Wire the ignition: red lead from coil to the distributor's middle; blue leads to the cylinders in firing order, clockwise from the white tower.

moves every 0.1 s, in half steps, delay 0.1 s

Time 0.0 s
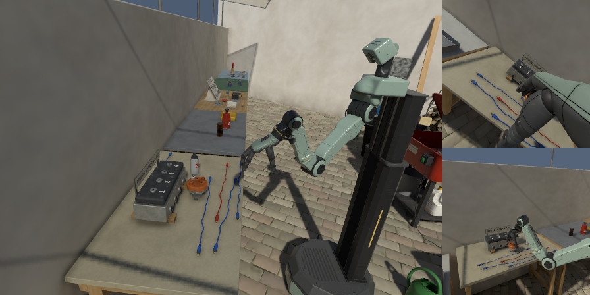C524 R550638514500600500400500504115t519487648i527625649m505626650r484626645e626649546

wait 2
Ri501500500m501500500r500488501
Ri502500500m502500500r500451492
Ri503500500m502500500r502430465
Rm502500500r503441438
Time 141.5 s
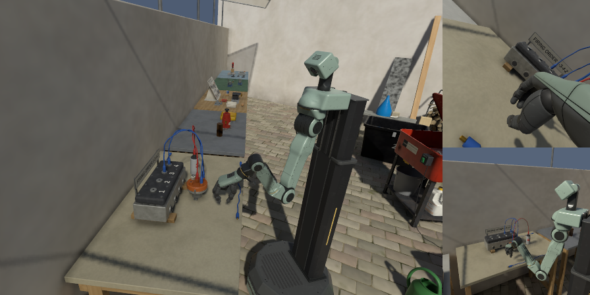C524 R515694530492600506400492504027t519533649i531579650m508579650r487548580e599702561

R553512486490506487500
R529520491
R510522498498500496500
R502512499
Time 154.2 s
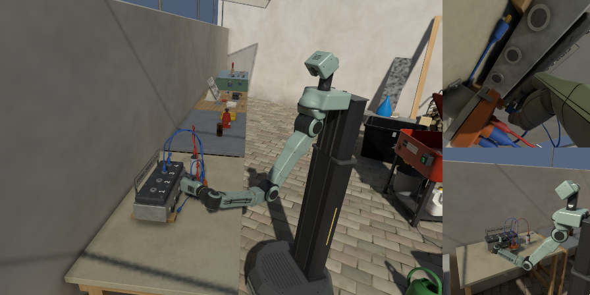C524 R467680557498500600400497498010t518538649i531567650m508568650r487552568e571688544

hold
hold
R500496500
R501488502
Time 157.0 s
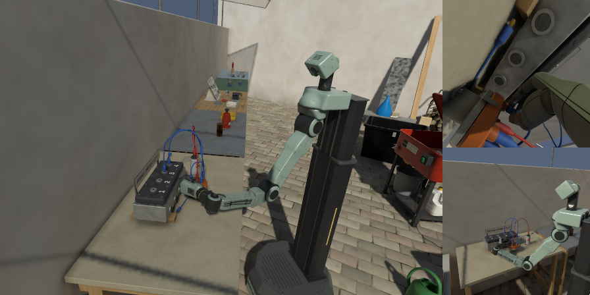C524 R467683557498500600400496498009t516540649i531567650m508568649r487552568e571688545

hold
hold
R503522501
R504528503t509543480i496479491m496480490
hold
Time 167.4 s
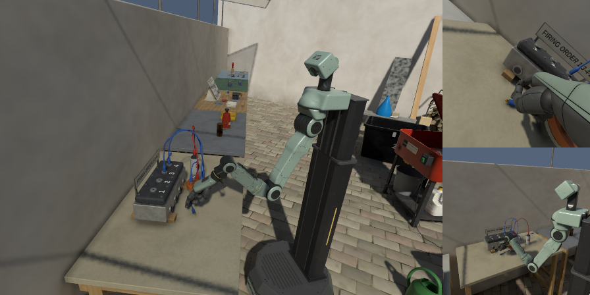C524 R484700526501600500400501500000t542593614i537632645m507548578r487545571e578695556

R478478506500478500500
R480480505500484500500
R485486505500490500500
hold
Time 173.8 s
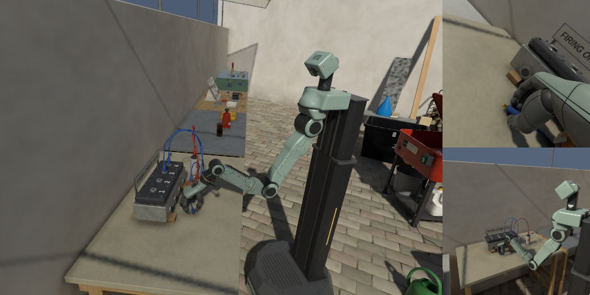C524 R472711528499600500403500478025t519534649i531578650m508578650r486549580e574693560

Rt500506500i500496500m500495500
Rt500506500i500496500m500495500
Rt500506500i500496501m500494500
R498506501t500507499i500496500m500494500
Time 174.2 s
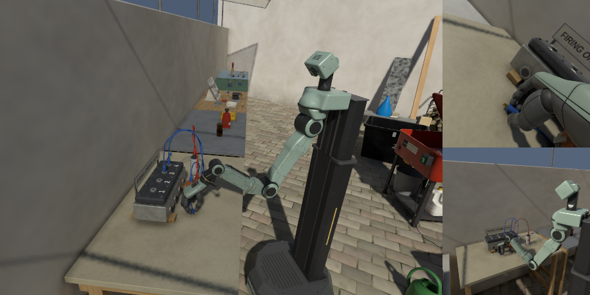C524 R472710528500600500403500478015t519538649i531573650m508571650r486549580e574693560

Rt500503499i500494500m500499500
Rt500505499i500498499m500498499
Rt501510498i499497499m499496498r500500499
Rt501515496i499495498m499493497r500500496
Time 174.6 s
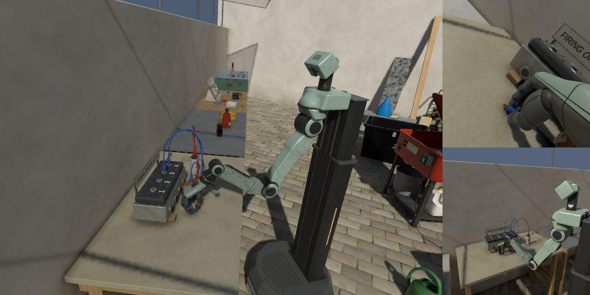C524 R472710528500600500403500478013t519538650i531570650m509570651r486549580e574693560

Rt501517495i499493498m499492497
Rr500500496
Rr500500497
Rr500500497
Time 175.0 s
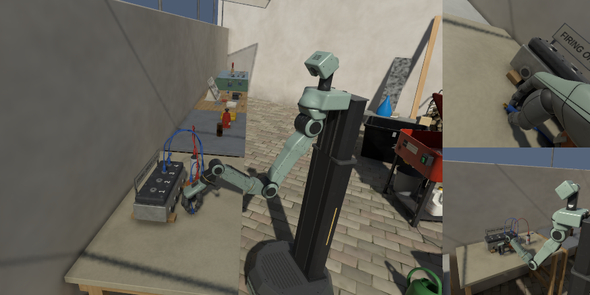C524 R472711528500600500403500478011t519539649i531570650m508569651r486549575e574693560

Rr500501497
hold
R500502500t502518494i498492497m500491496r500501497
R498482501498500501500t502522493i498490497m499490495r500501497
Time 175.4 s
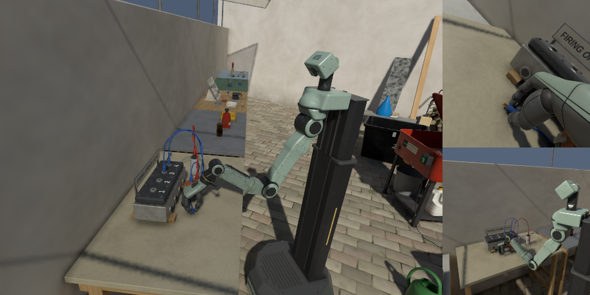C524 R472711528500600500403500478011t519540649i531570650m508569651r486550572e574693560

R496454502m499489495r500501497
R488424503499498507500i498490496r500501498
R480408505499496512500r500501498
R469400506495494513500
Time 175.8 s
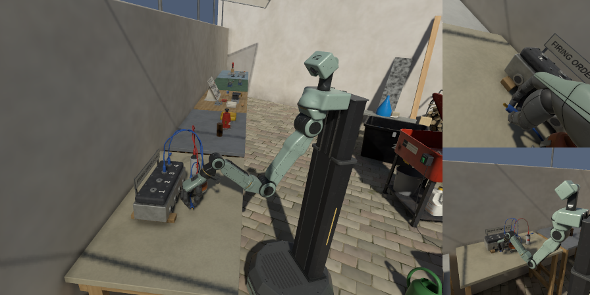C524 R470699528496600499403496477010t519540649i531569650m508569650r486551568e570692560

R463402506494492516500
R461404501495492518500
R462404494495492518500
R465406486497492517500
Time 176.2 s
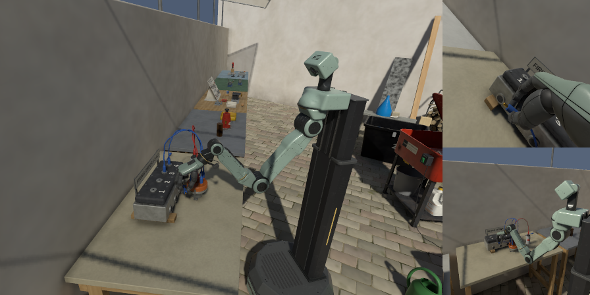C524 R462677528484599495406483472010t519540649i530570650m508569650r486551567e561685559

R465412481496494515500
R471424481495494513500
R476438482498496510500
R482454486499498507500
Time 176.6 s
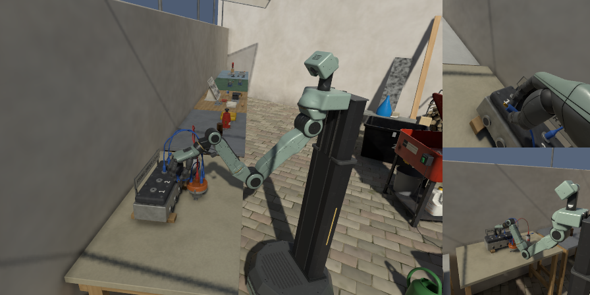C524 R454659524474596491409472468010t519540649i530570650m508569650r486551567e551677558

R489468490498498505500
R494484496
hold
hold
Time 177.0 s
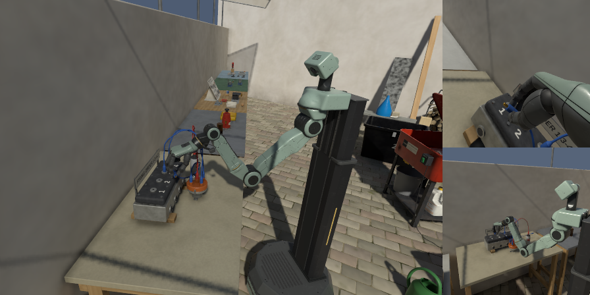C524 R452653523472595490411470467010t519540649i530570650m508569650r486551567e548673556

hold
R498488477503500501500
R492476451505498502500
R487466425511498504500
R485460407514496507500
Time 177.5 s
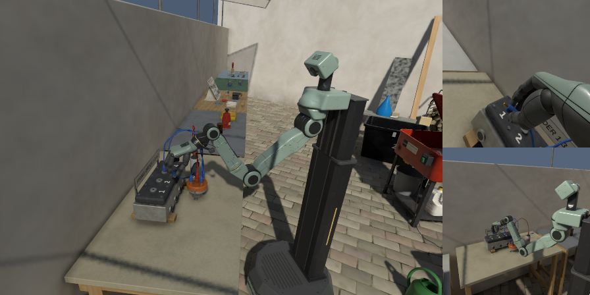C524 R451651518471595491411470466010t519540649i530570650m508569650r486551567e546671553

R490456399517496508500
R494458397519496509500
R494460394520496510500
R495464392520496510500
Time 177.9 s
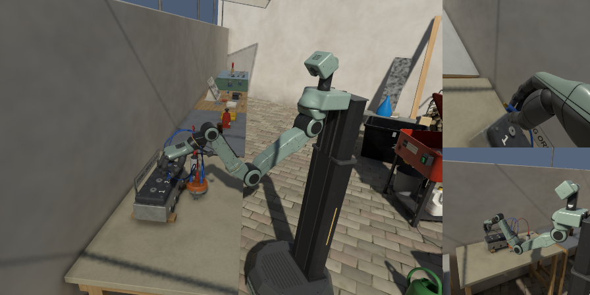C524 R448642497467594502413470460010t519540649i530570650m508569650r486551567e543660537

R500468392519494509500
R502468391519494509500
R503470395518496509500
R505474398516496510500
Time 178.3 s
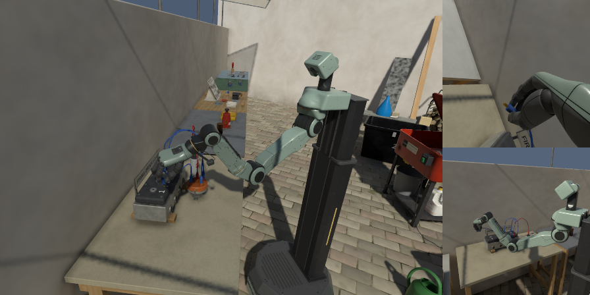C524 R448635474461591515417472453010t519540649i530570650m508569650r486551567e545648520

R507478411512496507500
R504482425509496505500
R501486446504498505500
R501490464502498504500
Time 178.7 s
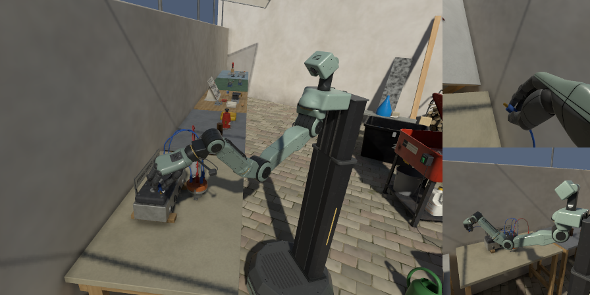C524 R449629455456587524419473448010t519540649i530570650m508569650r486551567e548635508

R499496483501498502500t501522493
hold
hold
R501500502
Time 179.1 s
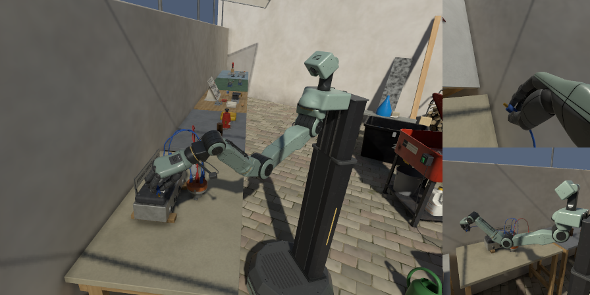C524 R449628450455586524420473447010t519540649i530570650m508569650r486551567e549632506

hold
hold
hold
R497502521503500501500
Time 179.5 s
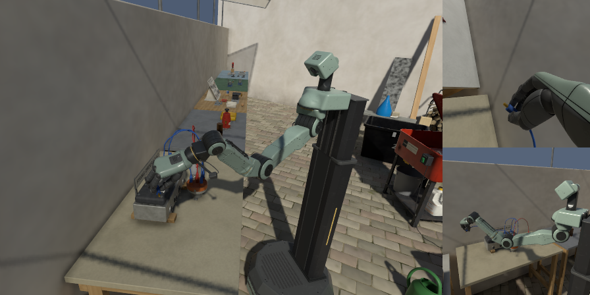C524 R449628450455586524420473447010t519540649i530570650m508569650r486551567e549632506

R493504541507500501500
R491504546518500505500
R494504543527502511500
R496506539533502513500
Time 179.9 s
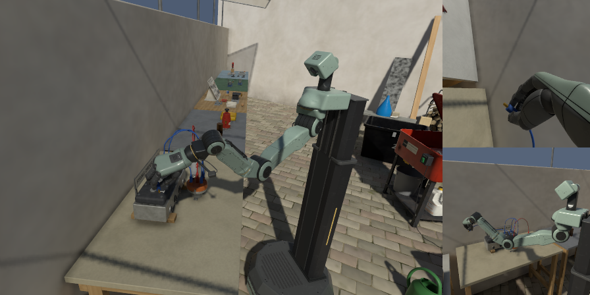C524 R447629458452582532421475444010t519540649i530570650m508569650r486551567e549635508

R495506540535500512500
R492508544536500512500
R492510548535502512500
R493512550535502514500
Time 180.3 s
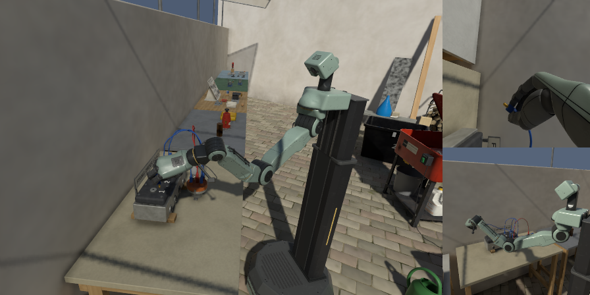C524 R445630468445566551423482439010t519540649i530570650m508569650r486551567e551641509

R491512551535500514500
R491514555535500514500
R490516562535500514500
R485522576533500513500
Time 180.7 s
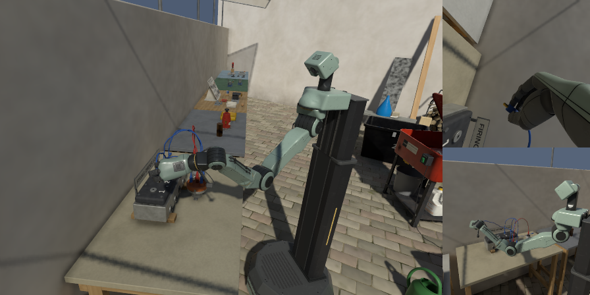C524 R443632481439544566424490436010t519540649i530570650m508569650r486551567e553650512

R483526585531500514500
R483532594529498515500
R482534597524496513500
R480538598519496511500
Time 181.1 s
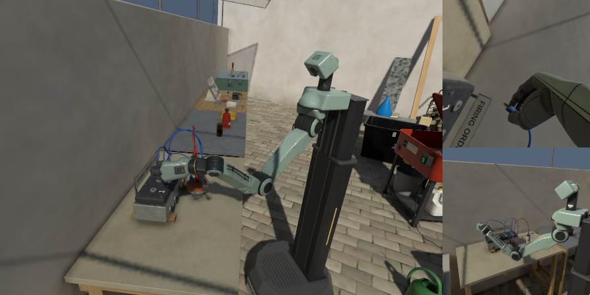C524 R438638503433519572426497432010t519540649i530570650m508569650r486551567e557668526

R480540598514496511500
R479544596511494510500
R480546593508494507500
R480550589508494507500
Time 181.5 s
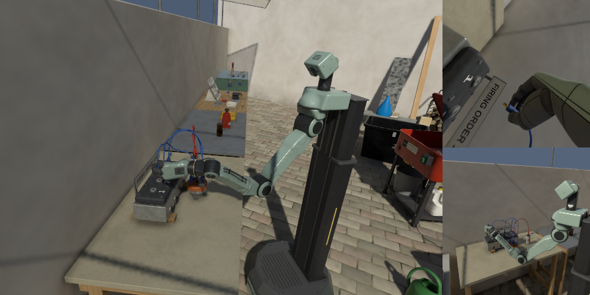C524 R434645521430509571429498430010t519540649i530570650m508569650r486551567e560677538

R482554579508494507500
R488558559508496507500
R493556537505496506500
R497546517
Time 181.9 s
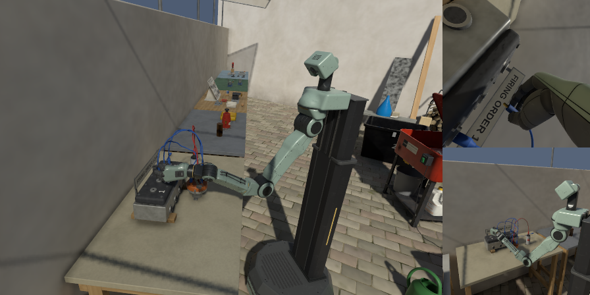C524 R430657536427502568432498427010t519540649i530570650m508569650r486551567e565686550

R500532504
R502518499
Rt500522493i499491497m499489494
hold
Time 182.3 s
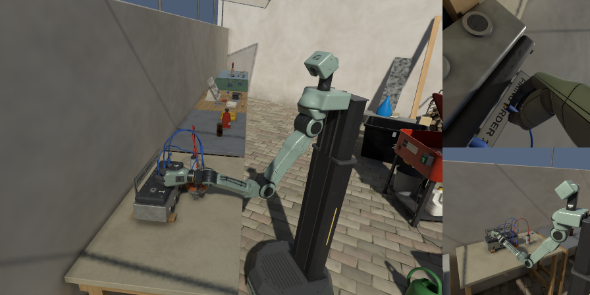C524 R430663538426501567433498426010t519540649i530570650m508569650r486551567e567688552

hold
hold
hold
hold
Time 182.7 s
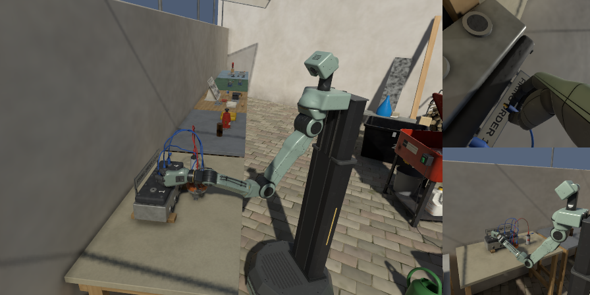C524 R430663538426501567433498426010t519540649i531569650m508569650r486551567e567688552

hold
hold
hold
hold
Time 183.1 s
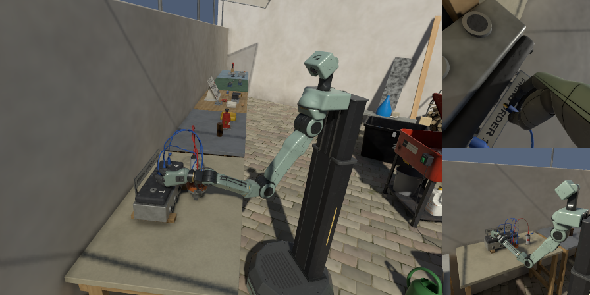C524 R430663538426501567433498426010t519540649i531569650m508569650r486551567e567688552

hold
R499510503505502496500
R499520503506502490500
R501518502
R501514502
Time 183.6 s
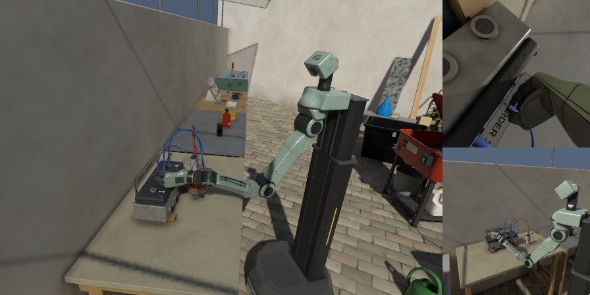C524 R430666538427502568432503427010t519540649i531569650m508569650r486551567e567688552

R500510500
R500506500
R500504500
R500504500
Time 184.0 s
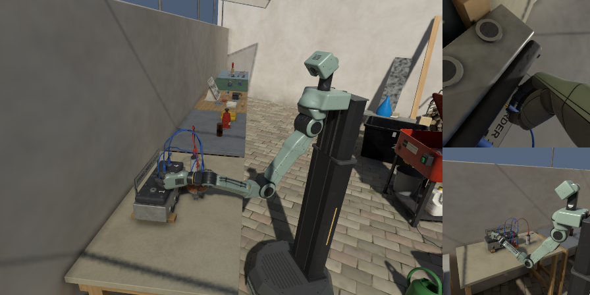C524 R430667538427502568432503427010t518540649i531569650m508569650r486551567e568688552

hold
hold
R500506500t503531488i497486495m499484492r500500501
R500510500t504536485i497483494m499482491
R502510499t504537484i497483493m499482490
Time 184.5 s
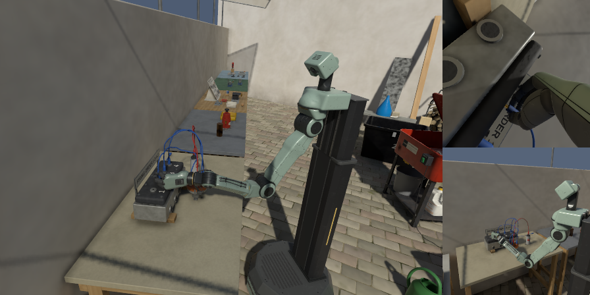C524 R430668538427502568432503427010t518540649i530569650m508569650r486551568e568688552

R502512499
Rm499481490r500500499
hold
hold
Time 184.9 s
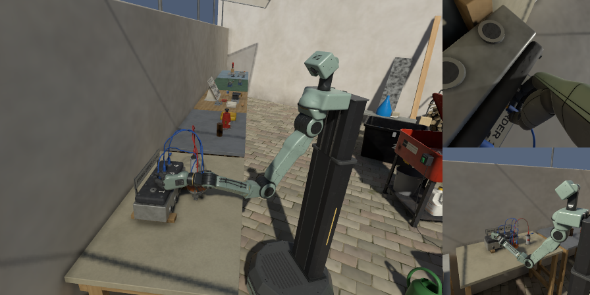C524 R430668538427501568432502427009t518541649i530569650m509569650r486551568e568689552

hold
R500502500t504532487i497486494m497484492
R500494500t504529489i498487495m497486493
R502486499t503527490i498488496m497487494
R502482499t503526491i498489496
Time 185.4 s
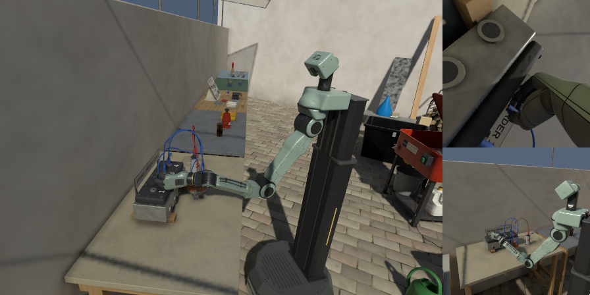C524 R430668538427502568432503427010t519540649i530569650m509569650r486551567e568688552

R502488499t503525491i498489496
R500496500t502524492m500488494
Rt502523492i499489496
hold
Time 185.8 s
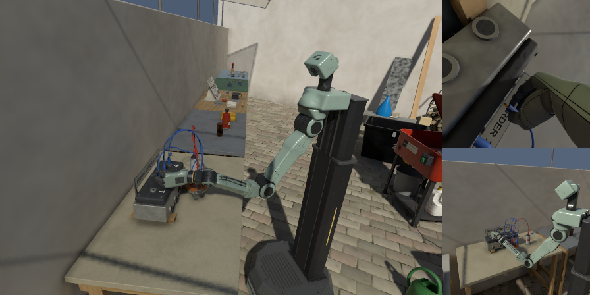C524 R430666538427502568432503427010t519540649i530570650m508569650r486551567e567688552

Rt502522493m499489495
Ri498490497
hold
hold
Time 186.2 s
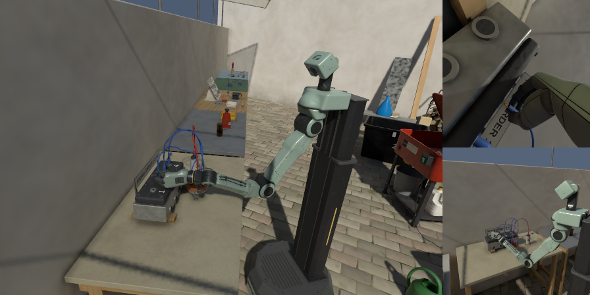C524 R430666538427502568432503427010t519540649i531569650m508569650r486551567e567688552

R499500498499500498500
R496502497
R496504497
R500508500
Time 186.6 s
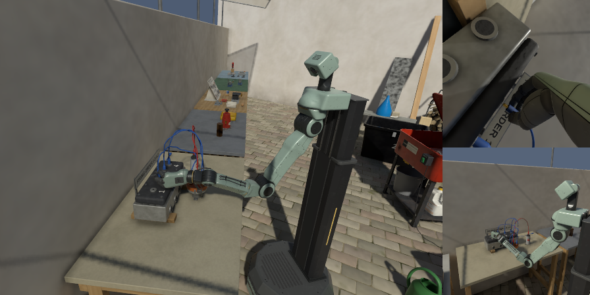C524 R430666538427503568432503427010t519540649i531569650m508569650r486551567e567688552

R500508500
R500508500
R500508500
hold
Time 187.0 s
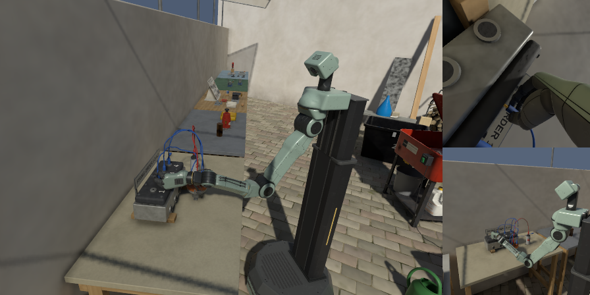C524 R429667538427503568432503427010t519540649i531569650m508569650r486551567e567688552

hold
R500498500
R500490500
R500488500
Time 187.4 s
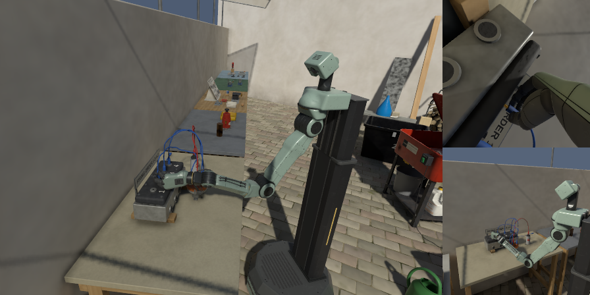C524 R430667538427503568432503427010t518540649i531569650m508569650r486551567e567688552

hold
Rt503522493
hold
hold
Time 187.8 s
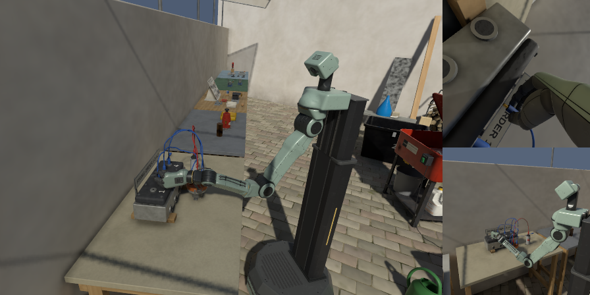C524 R430666538427503568432503427010t519540649i531569650m508569650r486551567e566688552

R504500503
R505500506
R505504506
R501506502
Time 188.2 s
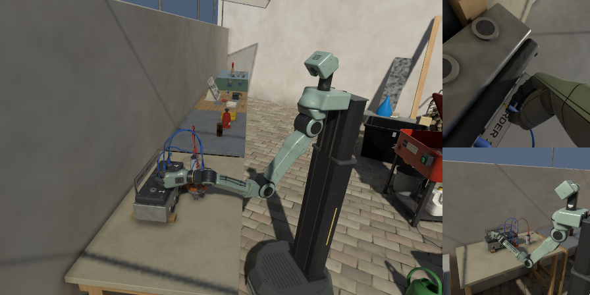C524 R430666538427503568432503427010t519540649i531569650m508569650r486551567e567688552

R500508500
R500508500
R502508499
R500506500
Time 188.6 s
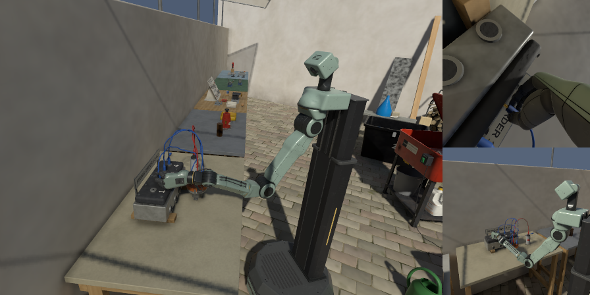C524 R430667539427503568432503427010t519540649i531569651m508569650r486551567e568688553

R500506500
hold
hold
R503510501
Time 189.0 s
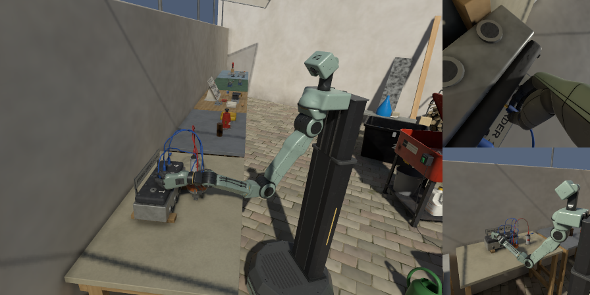C524 R430668538427502568432503427010t519540649i531570651m508569650r486551567e568688552

R503518501t505532488i497485494m499485493r500500501
R503528501t506540482i496480491m498481490
R503538501
Rt507540481
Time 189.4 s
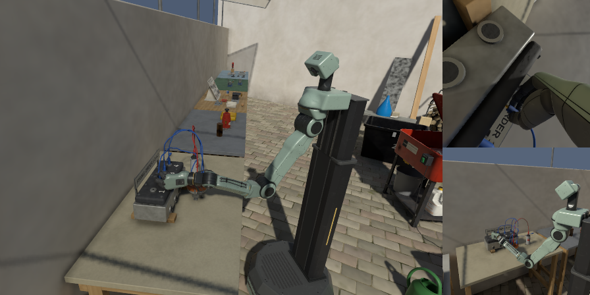C524 R431668538427502568432502427010t518541649i529570650m507569650r486551568e568689553

R500518500r500500499
hold
hold
hold
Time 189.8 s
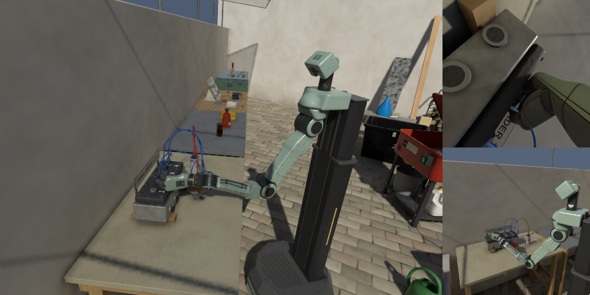C524 R431670538427502568432502427009t517541649i528570650m503568650r486551567e569689553

hold
R500506500t506534486i500483493m504485493
R500500500t504523492i500488496m503489495
R500500500t500508498i499496499m500496499
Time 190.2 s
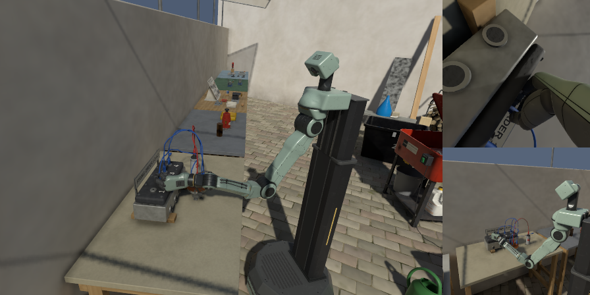C524 R431670538427502568432502427009t518541649i529570650m505568650r486551567e569689553

Rt498500500i498500500m496500500
Rt498500500i499500500
Rt499500499i499501499m499501499
Rt500500499m499501499
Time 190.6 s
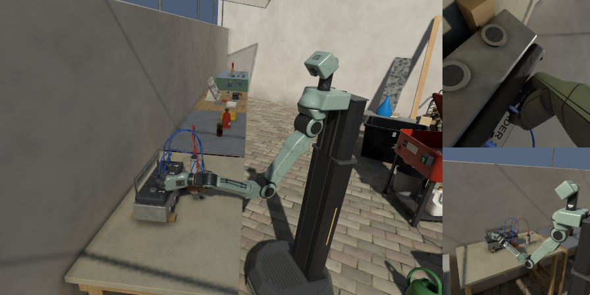C524 R431670538427503568432503427013t517538650i529572651m504569650r486551567e569689553

Rt500498499i499503499m499503499
Rt501494499i500506500m500507500r500499504
Rt502496500i502506500m502507500r500499506
Rt502498500i502503500m504504500r500499507
